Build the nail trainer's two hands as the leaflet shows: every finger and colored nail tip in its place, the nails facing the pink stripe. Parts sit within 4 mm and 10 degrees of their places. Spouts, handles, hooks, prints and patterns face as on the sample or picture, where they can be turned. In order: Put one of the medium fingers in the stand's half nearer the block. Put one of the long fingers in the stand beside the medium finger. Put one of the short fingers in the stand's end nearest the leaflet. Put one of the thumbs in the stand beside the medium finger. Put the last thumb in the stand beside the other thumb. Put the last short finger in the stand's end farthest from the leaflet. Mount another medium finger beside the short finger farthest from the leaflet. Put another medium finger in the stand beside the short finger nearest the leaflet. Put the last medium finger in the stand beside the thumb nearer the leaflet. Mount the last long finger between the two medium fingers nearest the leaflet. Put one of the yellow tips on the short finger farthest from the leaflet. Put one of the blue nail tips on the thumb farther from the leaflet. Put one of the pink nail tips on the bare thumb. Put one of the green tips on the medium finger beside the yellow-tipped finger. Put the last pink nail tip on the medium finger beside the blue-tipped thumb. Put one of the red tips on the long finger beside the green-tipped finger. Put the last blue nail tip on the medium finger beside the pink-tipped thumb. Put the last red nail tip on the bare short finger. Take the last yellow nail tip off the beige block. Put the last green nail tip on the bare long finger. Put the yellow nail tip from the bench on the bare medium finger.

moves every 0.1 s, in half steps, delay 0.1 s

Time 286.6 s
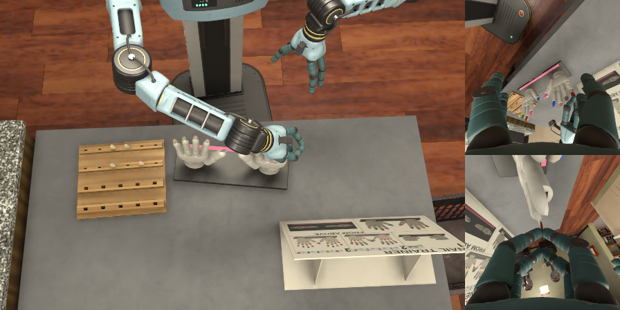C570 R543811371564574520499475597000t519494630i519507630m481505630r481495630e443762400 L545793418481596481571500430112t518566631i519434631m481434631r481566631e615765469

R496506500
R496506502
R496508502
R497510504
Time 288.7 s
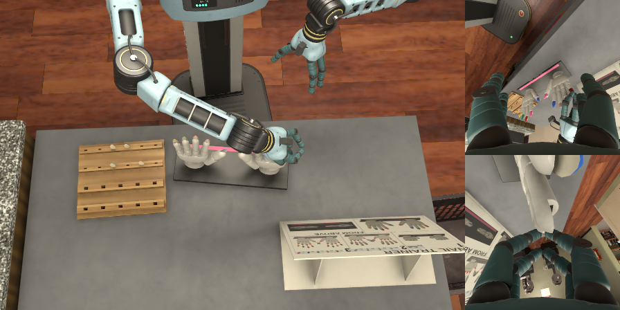C570 R544813371562577516501478598004t517491629i519511631m481509630r481491630e443761400 L545793418481596481571500430112t518566631i519434631m481434631r481566631e615765469

R473422505t501498501i500501500m500502500r500497500
R431422508499500498500t501498501m500502500
R390430512t501495501i500504500m500505500r500495500
R354446516499498498500r500496501
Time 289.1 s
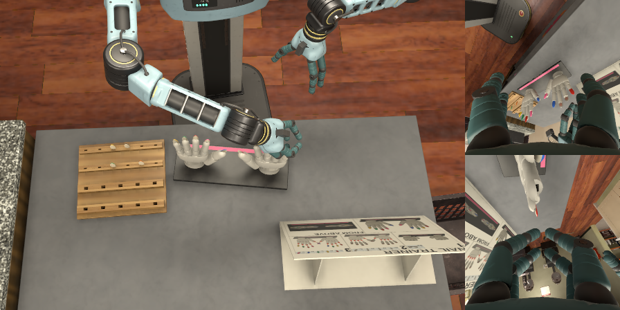C570 R536801372563576515502479598008t518488630i519512631m481512631r481488630e434755400 L545793418481596481571500430112t518566631i519434631m481434631r481566631e615765469

R335460520499496498500
R327476522498494496500
R324488521
R323496522501494497500i500500501
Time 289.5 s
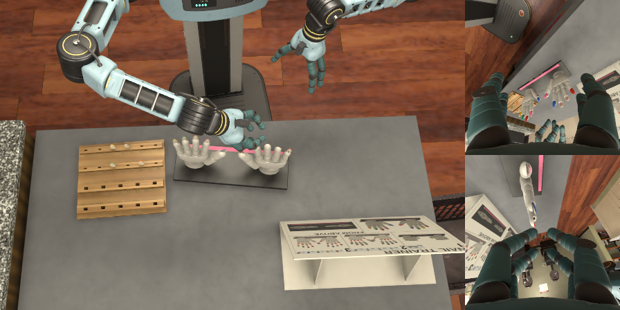C570 R510796375564575515500480598013t518485631i519515631m481515631r481485631e408753405 L545793418481596481571500430112t518566631i519434631m481434631r481566631e615765469

R323502522501494497500
R323508522
R324514521499494498500
R324518521499494498500
